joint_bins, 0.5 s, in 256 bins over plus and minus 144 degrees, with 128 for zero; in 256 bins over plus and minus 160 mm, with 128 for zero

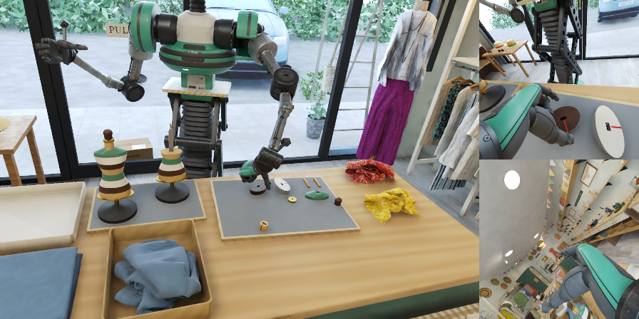R joints -13 13 47 132 99 -49 35, 383 -350 477, 54 83 17, 80 -56 22, 96, tips 15 -12 123, 21 106 124, 4 106 125, -13 107 122, -28 104 102. L joints 63 33 -89 45 106 -100 -112, 399 295 54, -31 26 -92, 64 76 0, 53, tips 15 0 125, 16 -92 126, 7 -44 74, -10 -40 66, -22 -39 60. Torso joints 392. Base. Camera 1429 239 697, -88 -2 -48, -6 100 7

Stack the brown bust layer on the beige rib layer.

128 128 128 128 128 128 128 255 128 128 128 128 128 128 128 128 128 128 128 128 128 128 128 127 125 128 122 127 128 125 70 128 121 128 128 139 128 128 128 128 128 128 128 128 128 128 128 128 128 128
